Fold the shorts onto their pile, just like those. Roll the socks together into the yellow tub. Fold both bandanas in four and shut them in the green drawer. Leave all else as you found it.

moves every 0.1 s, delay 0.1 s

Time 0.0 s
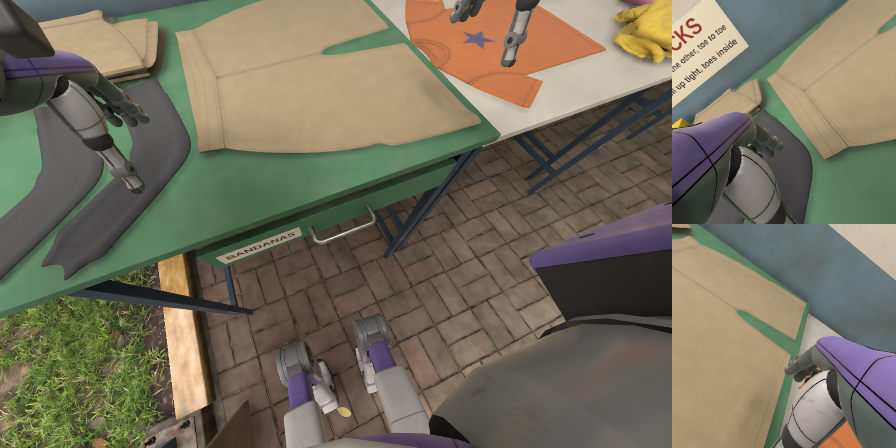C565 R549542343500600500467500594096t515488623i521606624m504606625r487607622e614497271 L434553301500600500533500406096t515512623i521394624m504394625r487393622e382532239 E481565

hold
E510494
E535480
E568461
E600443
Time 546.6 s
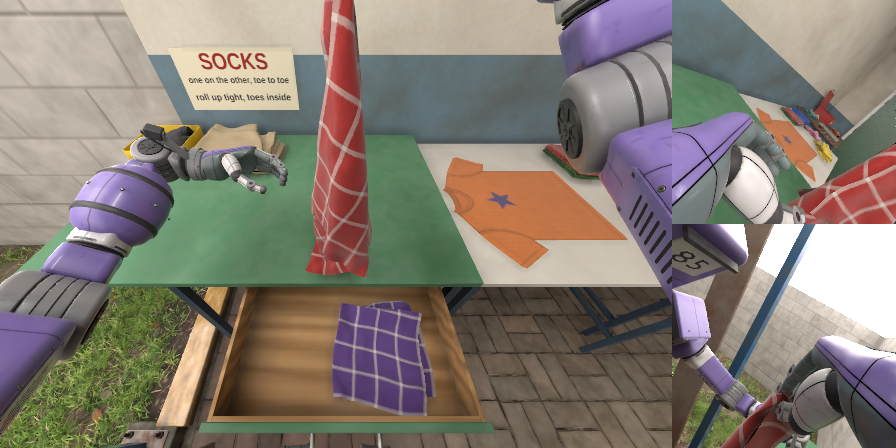C548 R500495322458588477415453475000t515548621i522555625m504554625r487549622e563518299 L466568341578523442441499419043t515482625i521424626m504424625r488424622e409569277 E500548

L518499503499515499500m500501500
L519499503499515500500
L520498502500515500500
L513498500500510500500
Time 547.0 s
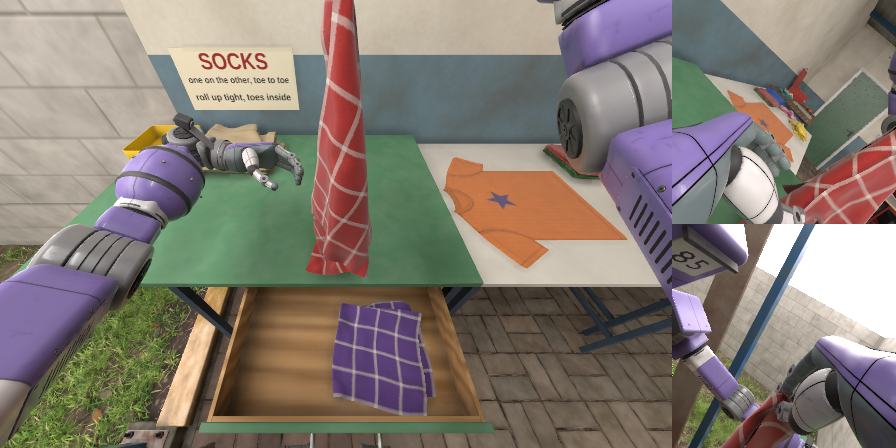C548 R500495322458588477415453475000t515548621i522555625m504554625r487549622e563518299 L473567342563521426424500435043t515482625i521425626m504425625r488424622e422561289 E500548

L505499500
L500500500
hold
hold
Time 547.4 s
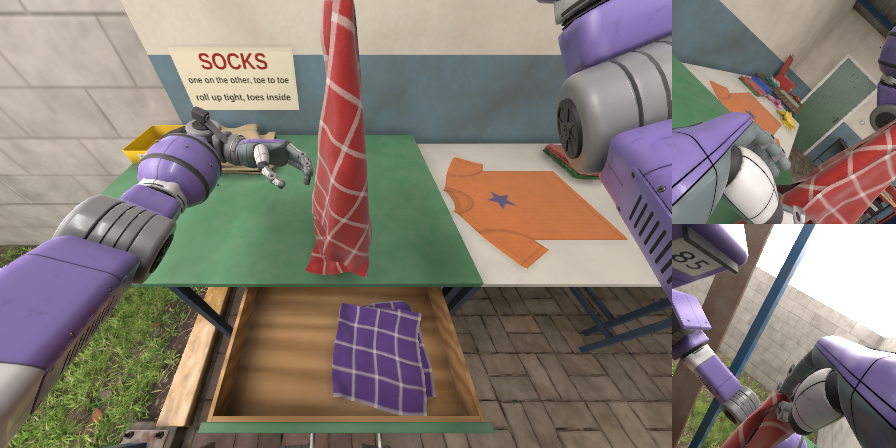C548 R500495322458588477415453475000t515548621i522555625m504554625r487549622e563518299 L477567341556521420418500442043t515482625i521425626m504425625r488424622e429556294 E500548

hold
hold
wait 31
L503501493t500499500i500501500r500501500
L506502486i500502499r500502500
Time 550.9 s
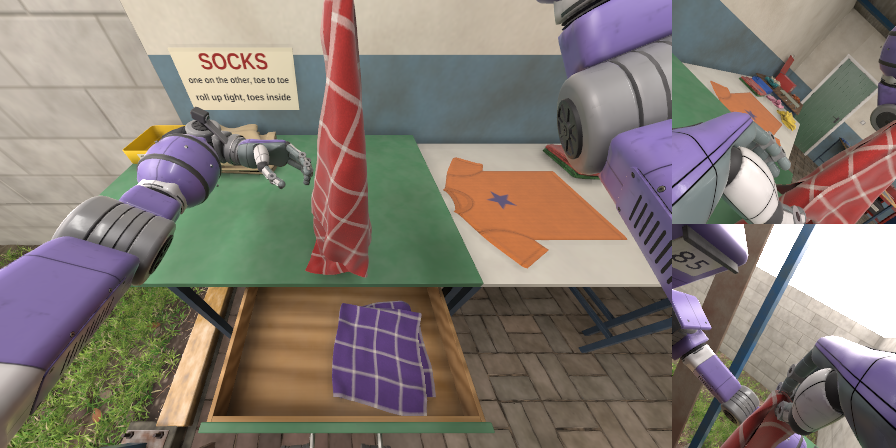C548 R500495322458588477415453475000t515548621i522555625m504554625r487549622e563518299 L476567341557521420419500442043t515482625i521425626m504425625r488424622e429557293 E500548

L506503483t500495499i500504499m500501500
L506502485t500498500i500501500m500502500
L506502487t500496499i500502500m500501500
L505502489t500501500i500499500m500501500
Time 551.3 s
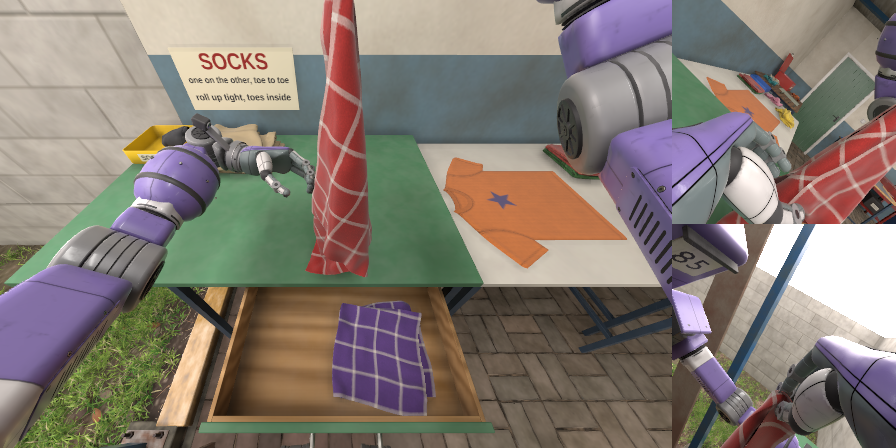C548 R500495322458588477415453475000t515548621i522555625m504554625r487549622e563518299 L479568335557522420419500442037t515479624i521428625m504426625r488426622e423565287 E500548

L504502491e492507493
L504501491e493505494
L504501492
L504501494500500499500
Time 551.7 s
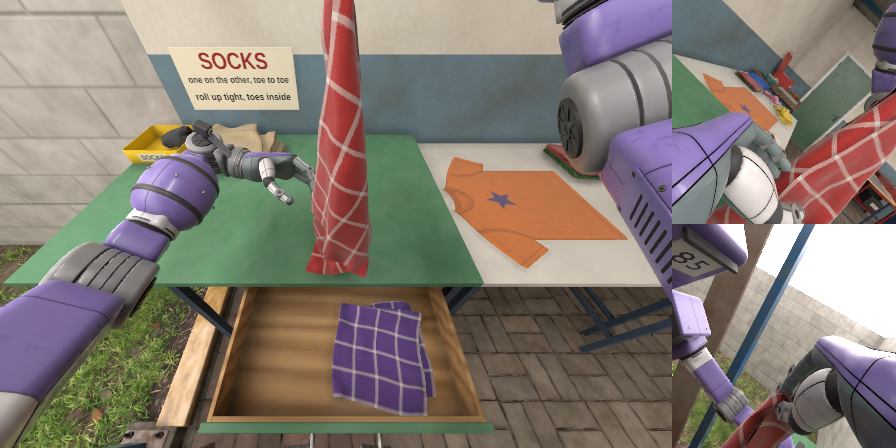C548 R500495322458588477415453475000t515548621i522555625m504554625r487549622e563518299 L481568330557521420418500442038t515479624i521427625m504427625r488426622e420569284 E500548

L504502494
L504501493
L503501493
L503501494
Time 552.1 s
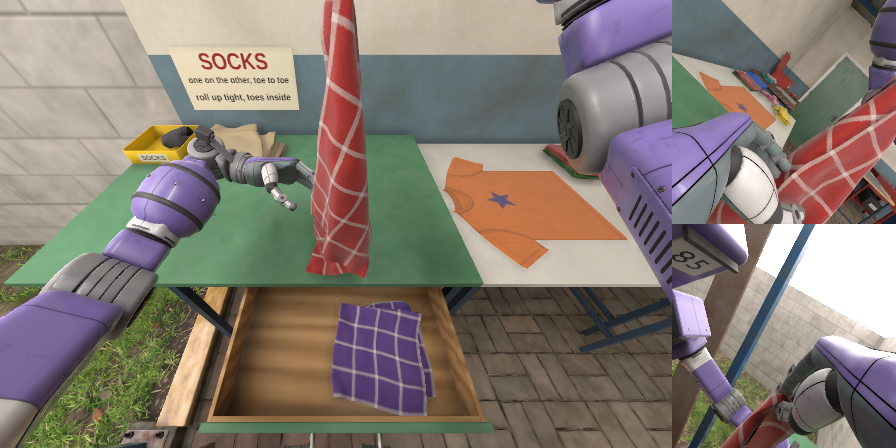C548 R500495322458588477415453475000t515548621i522555625m504554625r487549622e563518299 L483569327557521420418500442038t515480624i521427625m504427625r488426622e419571281 E500548

L503502493
L503502493
L503501493
L503502493
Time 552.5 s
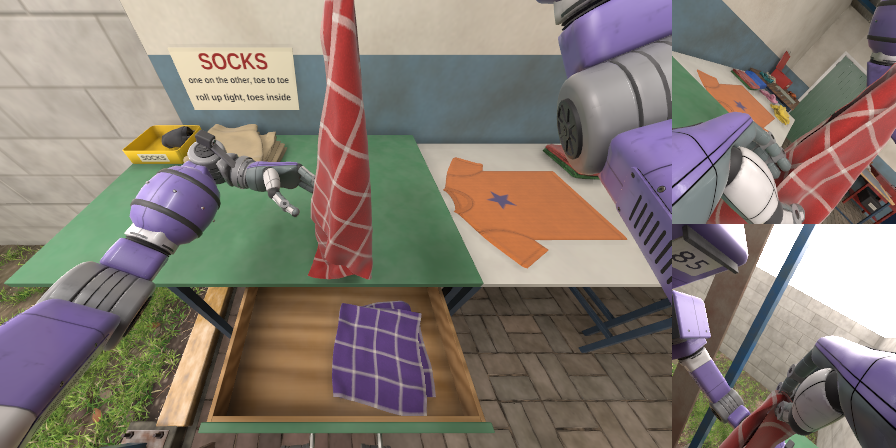C548 R500495322458588477415453475000t515548621i522555625m504554625r487549622e563518299 L484570324557521420418501442038t515480624i521427625m504427625r488426622e418573279 E500548

L502502493
L502502494
hold
L501500499
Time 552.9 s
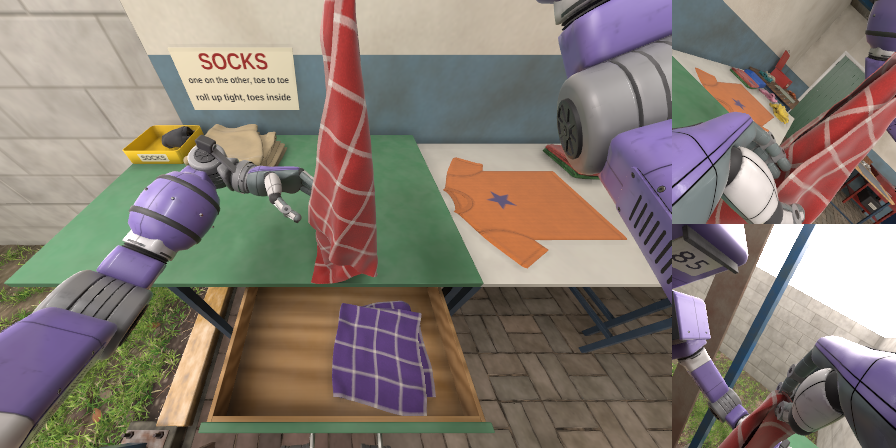C548 R500495322458588477415453475000t515548621i522555625m504554625r487549622e563518299 L485570322557521420418500442038t515480624i521427625m504427625r488426622e417575277 E500548

hold
hold
hold
hold
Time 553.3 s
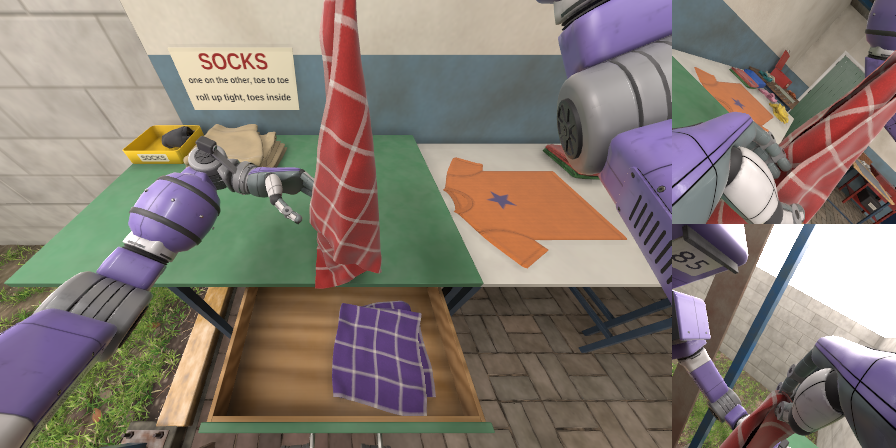C548 R500495322458588477415453475000t515548621i522555625m504554625r487549622e563518299 L486570321557521420418500442038t515480624i521427625m504427625r488426622e417576277 E500548

hold
hold
hold
hold
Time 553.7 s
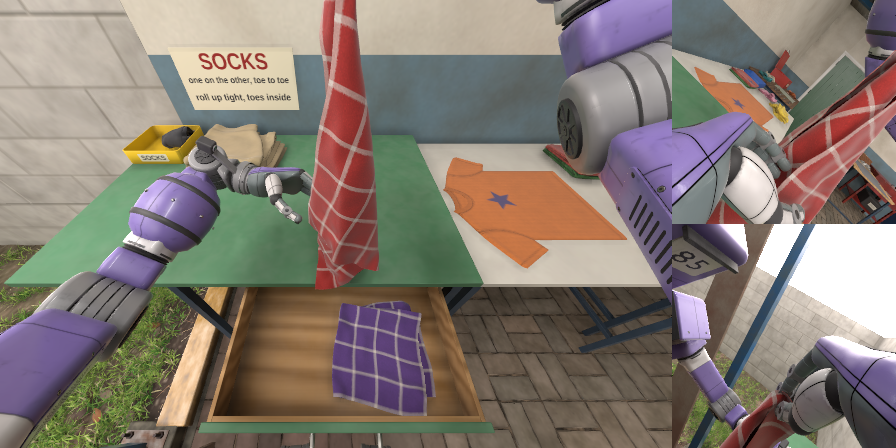C548 R500495322458588477415453475000t515548621i522555625m504554625r487549622e563518299 L486570321557521420418500442038t515480624i521427625m504427625r488426622e417576277 E500548

hold
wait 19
L501501499r500504500
L502502498t500492499i500504500m500502500r500506500
L503502498t500499500i500501500r500502500
